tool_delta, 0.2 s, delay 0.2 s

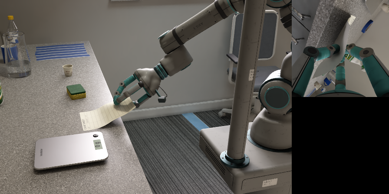R -104 548 1146, -82 54 -20, -53 -84 -13, 0, tips 0 -12 178, 7 5 178, -8 5 177. Camera 1521, 0 42 91, 100 0 0

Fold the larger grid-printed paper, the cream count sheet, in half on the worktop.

R501511498510501499500t500507497i492495495m507496496
